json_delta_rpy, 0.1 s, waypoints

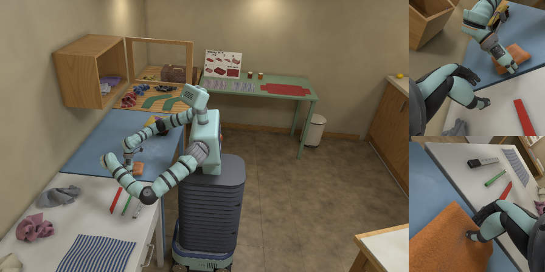R 489 52 17, 3 -24 -97, -9 97 -24, 22, tips 12 20 104, 17 55 106, 4 55 106. L 547 181 142, 5 -13 -99, -39 91 -14, 42, tips 12 -12 104, 18 -67 105, 4 -67 105. Base. Camera -16 1445 1227, 3 -84 -54, -100 -7 5

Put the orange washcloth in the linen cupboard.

{"right": {"position": {"x": 1.1, "y": -4.0, "z": -0.7}, "rotation": {"roll": 0.6, "pitch": 0.7, "yaw": 0.0}, "grip": 0.12, "thumb": {"thumb_x": 1.0, "thumb_y": 4.9, "thumb_z": 0.0}, "index": {"index_x": 0.0, "index_y": -7.9, "index_z": -0.9}, "middle": {"middle_x": 0.0, "middle_y": -8.0, "middle_z": -0.9}}, "left": {"position": {"x": 0.2, "y": 0.1, "z": -0.1}, "rotation": {"roll": -0.3, "pitch": 0.0, "yaw": 0.0}, "thumb": {"thumb_x": 0.1, "thumb_y": 0.3, "thumb_z": 0.0}, "index": {"index_x": 0.0, "index_y": -0.7, "index_z": 0.2}, "middle": {"middle_x": -0.2, "middle_y": -0.2, "middle_z": -0.1}}, "base": {"forward": 0.2, "left": -0.3, "turn_left": 0.0}}
